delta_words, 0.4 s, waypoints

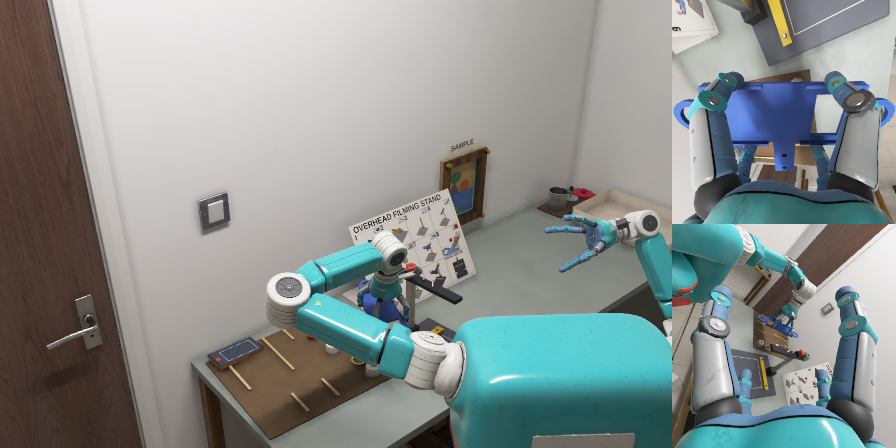R 535 849 1462, -95 7 -30, -30 -1 95, 126, tips 0 -73 123, 72 0 123, 0 72 123, -72 0 123. L 94 1033 1464, -4 97 24, 92 13 -38, 108, tips 0 62 124, 61 0 124, 0 -60 124, -59 0 124. Base. Camera 1253, -1 47 88, 100 3 0

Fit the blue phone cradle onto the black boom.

R right 0 tipaway 0 L right 73 up 40 away 17 cw 25 tipleft 3 close 15t500457494i439502484m498561483r561502482 B500500500
